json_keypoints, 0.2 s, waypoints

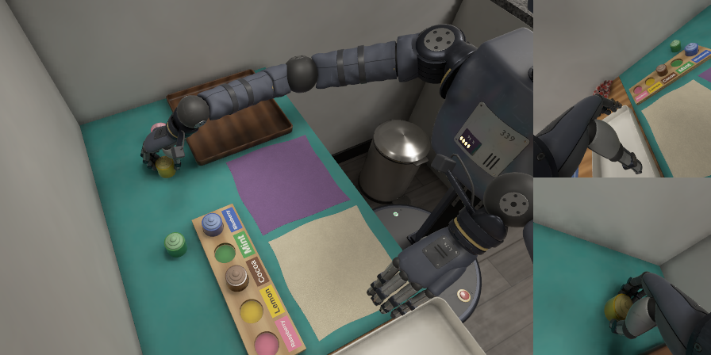R 722 -428 30, 0 0 -100, 84 -53 0, 44, tips 15 17 125, 21 75 126, 4 75 126, -13 75 122, -27 76 109. L 456 142 219, 0 0 -100, -100 0 0, 96, tips 15 12 123, 21 -106 124, 4 -106 125, -13 -107 122, -28 -104 102. Base. Camera 768 231 837, -27 -50 -82, -88 47 0
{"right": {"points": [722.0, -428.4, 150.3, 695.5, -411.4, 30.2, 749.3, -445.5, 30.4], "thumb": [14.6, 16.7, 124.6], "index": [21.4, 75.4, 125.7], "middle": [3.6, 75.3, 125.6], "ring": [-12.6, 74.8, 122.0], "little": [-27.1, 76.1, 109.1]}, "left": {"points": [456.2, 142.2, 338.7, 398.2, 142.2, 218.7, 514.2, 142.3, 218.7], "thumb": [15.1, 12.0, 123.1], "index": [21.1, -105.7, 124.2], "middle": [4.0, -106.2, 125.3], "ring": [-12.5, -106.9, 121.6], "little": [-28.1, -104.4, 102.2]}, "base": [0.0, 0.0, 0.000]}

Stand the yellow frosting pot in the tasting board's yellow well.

{"right": {"points": [722.7, -429.1, 151.2, 702.7, -416.2, 31.2, 743.4, -442.0, 31.3], "thumb": [15.6, 16.7, 124.7], "index": [20.4, 76.4, 125.7], "middle": [3.6, 77.3, 125.6], "ring": [-12.6, 72.3, 121.8], "little": [-27.1, 75.1, 109.1]}, "left": {"points": [456.9, 141.7, 338.8, 398.9, 141.7, 218.8, 514.9, 141.8, 218.8]}, "base": [0.0, 0.0, 0.001]}
